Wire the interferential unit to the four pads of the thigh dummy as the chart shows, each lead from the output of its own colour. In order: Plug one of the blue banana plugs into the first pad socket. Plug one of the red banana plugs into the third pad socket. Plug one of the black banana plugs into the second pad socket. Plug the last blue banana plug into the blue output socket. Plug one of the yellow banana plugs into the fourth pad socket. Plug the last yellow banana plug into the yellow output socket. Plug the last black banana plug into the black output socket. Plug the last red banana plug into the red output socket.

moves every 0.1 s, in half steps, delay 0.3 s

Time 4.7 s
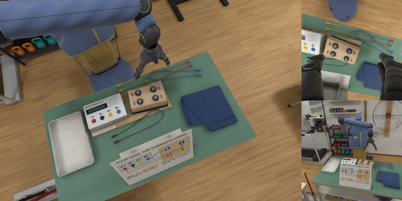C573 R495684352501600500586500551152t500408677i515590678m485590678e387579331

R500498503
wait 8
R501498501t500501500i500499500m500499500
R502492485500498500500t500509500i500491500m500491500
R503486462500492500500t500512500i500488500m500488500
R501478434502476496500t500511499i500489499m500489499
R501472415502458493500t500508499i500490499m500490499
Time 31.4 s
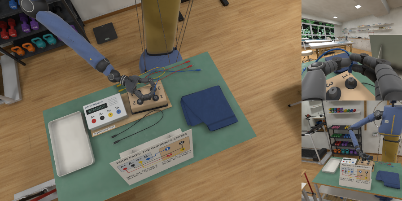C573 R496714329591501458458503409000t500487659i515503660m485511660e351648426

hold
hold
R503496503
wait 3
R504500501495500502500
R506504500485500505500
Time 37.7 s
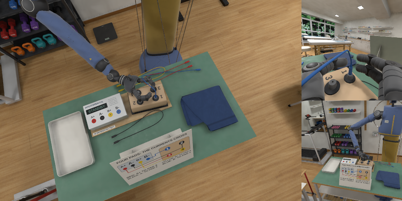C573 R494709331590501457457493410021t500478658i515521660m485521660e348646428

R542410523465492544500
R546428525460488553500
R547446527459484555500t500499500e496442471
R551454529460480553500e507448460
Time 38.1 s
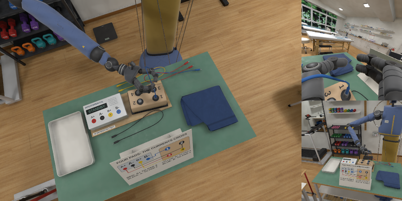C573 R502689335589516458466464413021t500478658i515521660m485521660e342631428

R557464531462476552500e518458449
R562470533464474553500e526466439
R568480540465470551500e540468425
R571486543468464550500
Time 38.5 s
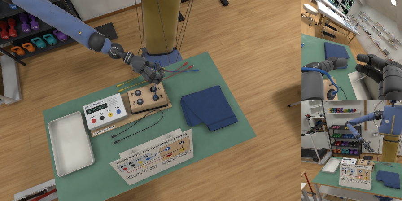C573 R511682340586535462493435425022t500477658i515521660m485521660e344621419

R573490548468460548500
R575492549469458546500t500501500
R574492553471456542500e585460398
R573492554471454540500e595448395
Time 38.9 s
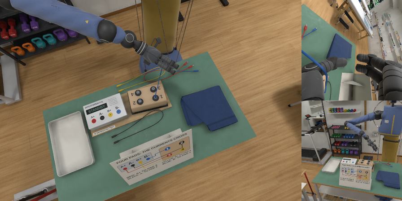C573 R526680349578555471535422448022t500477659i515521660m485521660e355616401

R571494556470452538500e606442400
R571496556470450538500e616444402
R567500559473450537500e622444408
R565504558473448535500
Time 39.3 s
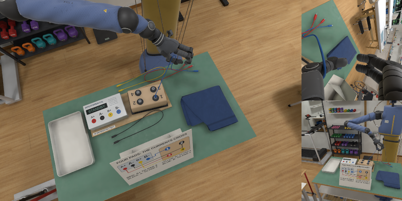C573 R540679360568570481569429484021t500477659i515521660m485521660e374607380

R560508556475446531500
R553514555475444531500t500501500
R549522551476444529500e622454447
R545528550476442529500
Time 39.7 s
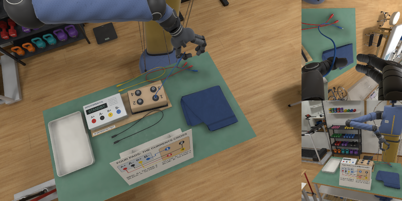C573 R553681371556582489581448527021t500477659i515521660m485521660e400597362

R542534547478442528500
R537538547479442526500
R533544543481440527500
R529548541482440525500t500502500
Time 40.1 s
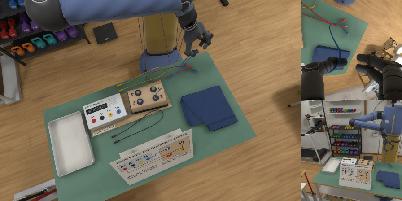C573 R563689382540591494566476571022t500477659i515521660m485521660e427589352

R526556538484440524500e612490488
R521564534486438525500
R519570529490436526500t500502499
R514578529492434527500
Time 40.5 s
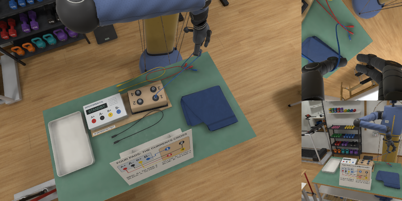C573 R567699389527596497536493593022t500477659i515521660m485521660e451587348

R513590527494436526500
R512602524496442522500t500502499e597542510
R512612520498454516500e579554512
R511614517499468513500t500502499e563568514
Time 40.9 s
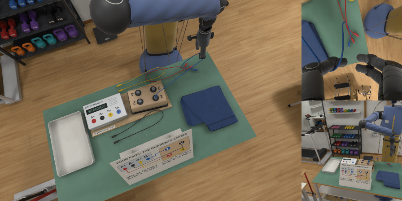C573 R569716394510600499490502599021t500477659i515521660m485521660e473591348

R508592514500484506500e538564513
R506564511499494502500t500501499e519544507
R506532507e505526504
hold
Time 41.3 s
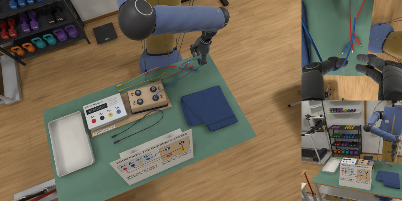C573 R570740396500600500466500594020t500479658i515521660m485521660e487603351

hold
hold
R502500505t500499500
hold
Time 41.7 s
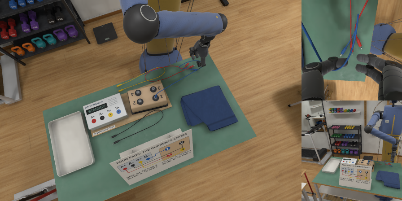C573 R571742396500600499465501594020t500479658i515521660m485521660e488605351

hold
hold
hold
Rt500500501
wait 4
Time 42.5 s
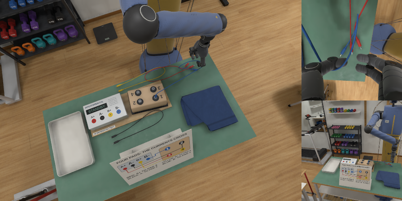C573 R570742396500600500465501594022t500477659i515521660m485521660e488606351

hold
hold
R490508505500492500500t500501499
R473520502500482500500
R450534502502462501500
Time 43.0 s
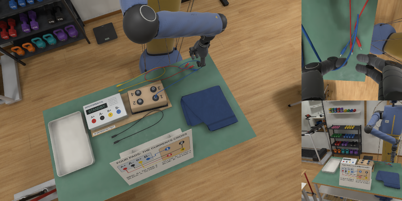C573 R571742396500600500466501594022t500477659i515521660m485521660e488606351

R437542501502444501500
R442548501500444500500e467508496
R456546502500452500500e483512500
R477540504500470500500e487514499
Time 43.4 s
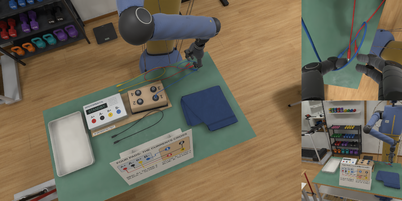C573 R561749396500600500442500582021t500478658i515521660m485521660e481607351

R489532506
R489520513
R485510518
R488504515t500500501
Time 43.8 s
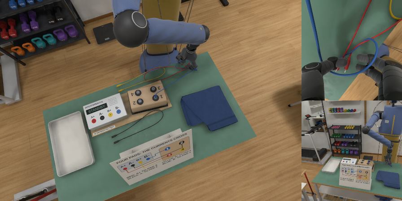C573 R554758397500600500425500566021t500478658i515521660m485521660e479610351

R494504510
R498502506
hold
hold
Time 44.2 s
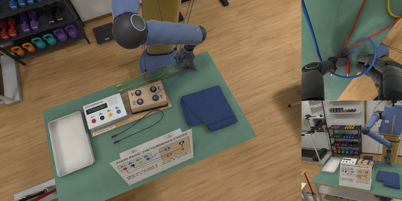C573 R552760399501600500425500567021t500478659i515521660m485521660e477612351

hold
R505500509
R510500513
hold
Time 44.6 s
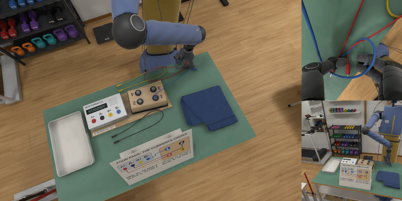C573 R552760399501600500425500567021t500478659i515521660m485521660e477612351

hold
R503500503
hold
Rt500499500
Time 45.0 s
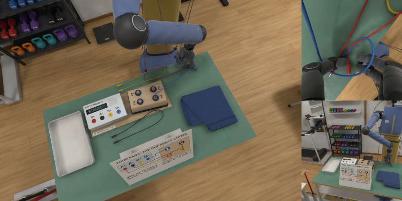C573 R552760400501600500426500567020t500478659i515521660m485521660e478613351

Rt500503500i500496500m500496500
Rt500504500i500495500m500495500
R503502503t500504500i500495500m500495500
R503504503t500498500i500495500m500495500
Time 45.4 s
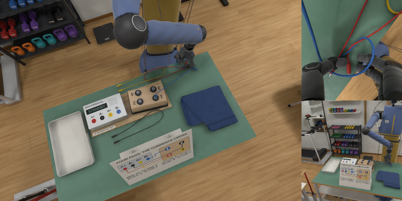C573 R552760400501600500426500567019t500478658i515521660m485520660e478613351

R503504503i500495500m500495500
Ri500495500m500495500
Ri500495500m500495500
Ri500495500m500495500
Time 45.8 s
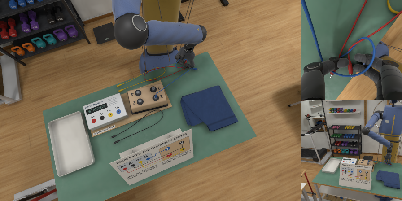C573 R552760401501600500426500567011t500480657i515514660m485514660e479613351

Ri500495500m500495500
Ri500495500m500501500
Ri500495500
Rt500502501i500500499m500499500
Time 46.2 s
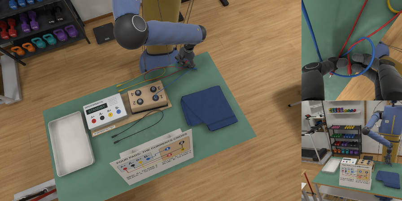C573 R552760401501600500426500567006t500479657i515508660m485509660e478613351

Rt500504500i500499499m500495499
Rt500504500
Rt500504499
R502494501t500504499i500498499m500495498
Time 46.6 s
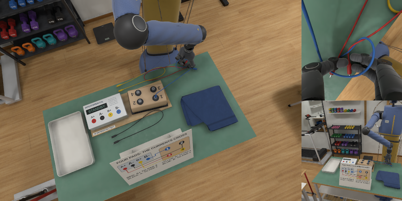C573 R553760401501600500426500567004t500481658i515505659m485509660e479613351

R501486503t500505499i500498499
R501478503m500495498
R501470503t500505498i500497499m500495498
R502462501t500506497m500494497
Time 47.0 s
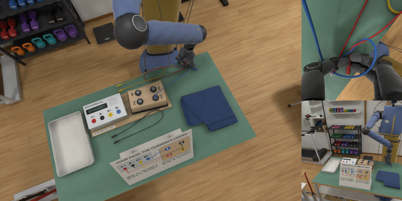C573 R553759401501600500425500567000t500483658i515504659m485507660e478612351

R502458501i500497499m500493497
R502470501t500507497
Ri500498499m500492496
Rt500508496i500498499m500491496
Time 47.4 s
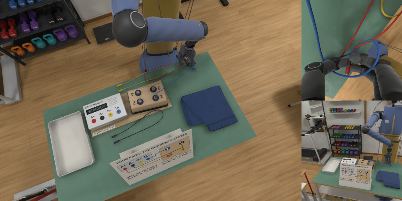C573 R553752401500600500425500567000t500484658i515501658m485507660e478607350

hold
Rt500509495i500497499m500490495
hold
hold
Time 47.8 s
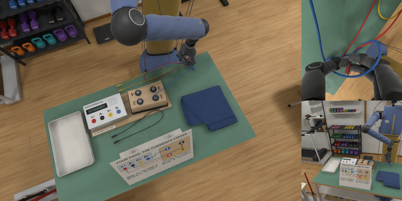C573 R553751401500600500425500567000t500485659i515499657m485507661e478606350

R501500503t500510494i500497499m500488494e500498500
Re500498500
Rt500511494i500496498
hold
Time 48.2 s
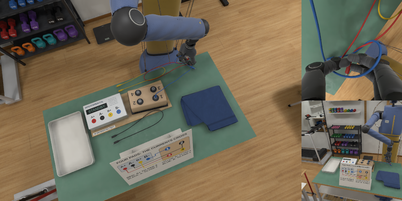C573 R552751401500600500425500566000t500485659i515498657m485507661e478606350

Rt500512493m500487493
hold
Rt500513492i500495497m500486492
R498500499
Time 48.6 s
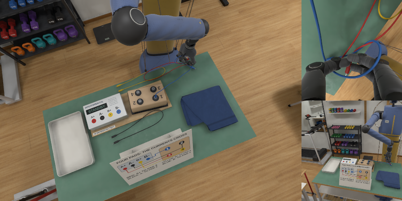C573 R552751401500600500425500567000t500485659i515498657m485507661e478606350

R492506493t500514491m500485492
R487514484
R482524480t500515490i500494496m500484491
R485526483
R490526492
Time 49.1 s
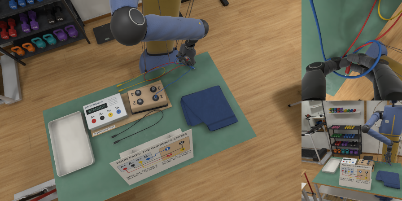C573 R551752399500600500425500567000t500486659i515497657m485507662e476606350

R499520497t500516489i500494495m500483490
R501514503
R503506503
R501502503t500517488i500493494m500482489
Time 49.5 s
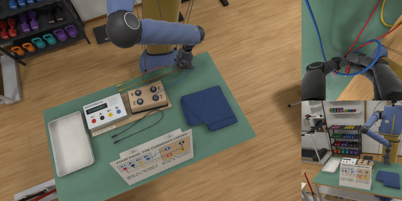C573 R548759396500600501425500567000t500486659i515497657m485507662e473610350

hold
hold
hold
hold
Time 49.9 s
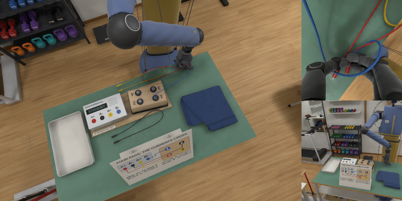C573 R548760396500600500425500567000t500486659i515497657m485507662e473611350

Ri500493495
Rt500511493i500500498m500489493
Rt500500497i500512501m500503497
Rt500493500i500523503m500512499
Rt500491500m500513499
Rt500491501i500514502m500512500
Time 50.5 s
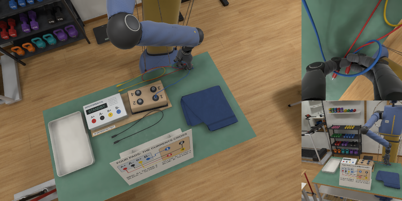C573 R548760396500600500425500566000t500485658i515503657m485509660e473611350

Rt500493501m500505500
hold
R502496501
R502484501
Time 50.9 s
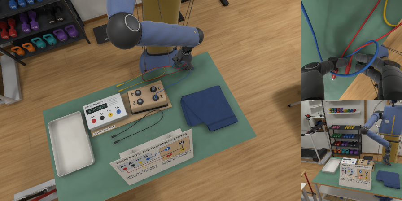C573 R548760396500600500425500567021t500477658i515520660m485521660e473611350

R503468503e503474497
R509446510t500501500e507456494
R518432520t500503500
R526436532
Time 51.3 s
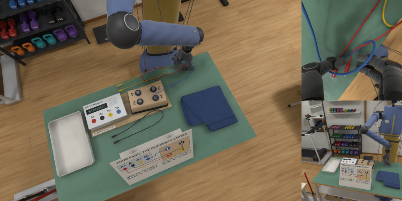C573 R548757396500600500425500567024t500474659i515521660m485521660e473608350

R531452536
R522474526
R512490509
hold
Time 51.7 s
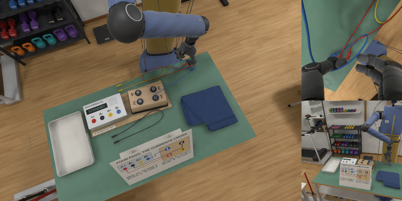C573 R553744402501600500425500567021t500477659i515521660m485521660e478600349

hold
hold
hold
R499510497500506500500
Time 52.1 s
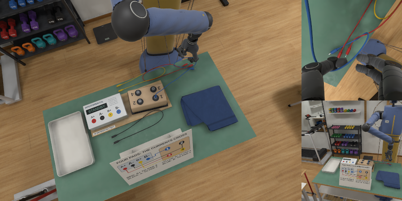C573 R554743402500600500425500567021t500477659i515521660m485521660e480600349

R495522490500516500500
R493538480499536502500t500501499
R491550475499550502500
R492552482499546502500e477548504
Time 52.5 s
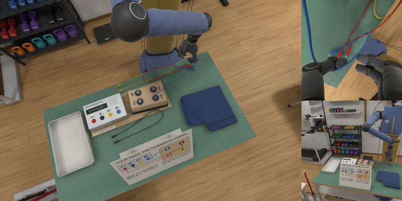C573 R554745401500600501429500570021t500477659i515521660m485521660e478602349

R495544491498532499500t500500501
R501534498498516499500
R501528503
R502518501
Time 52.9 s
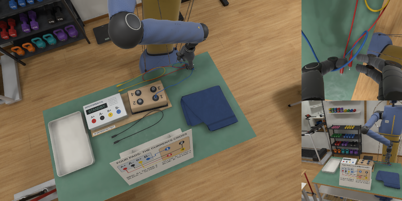C573 R552756397500600501454499589020t500478658i515521660m485521660e474612350

R501510503t500499500
R499508504
Rt500498502
R500506504t500498503
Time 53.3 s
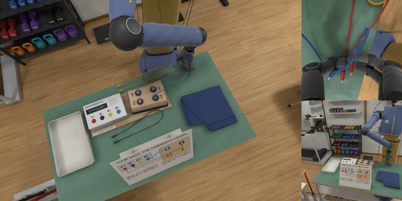C573 R552760396500600500456500590019t500479657i515521660m485521660e474615351

Rt500497503
Rt500497504
hold
hold
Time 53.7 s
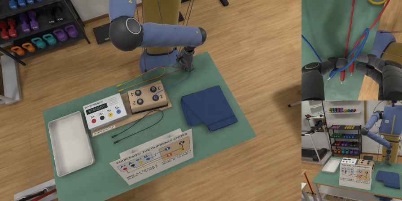C573 R552760396500600500456500590020t500479656i515521660m485521660e474616351

R499504504t500496504
R499502504t500496505
hold
R501504503
Rt500496504
hold
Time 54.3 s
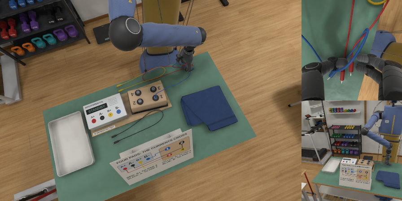C573 R552760397500600500456501590020t500478658i515521660m485521660e474615351

hold
Rt500501502i500496500m500496500
Rt500503501i500495500m500495500
Rt500503500
Rt500498500i500495500m500495500
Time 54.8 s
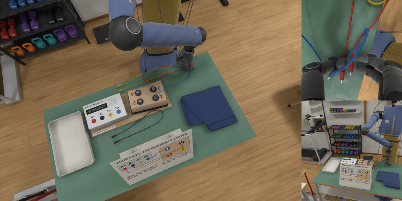C573 R552760397500600500456501590019t500479658i515520660m485521660e474615351

Ri500495500m500495500
Ri500495500m500495500
Rt500498502i500495500m500495500
Ri500495500m500495500
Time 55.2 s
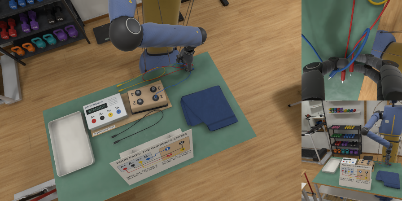C573 R552760396500600500456500590012t500480657i515514660m485514660e474615351

Ri500495500m500495500
Ri500495500m500495500
Ri500495500m500501500
Rt500504501i500498499m500498499
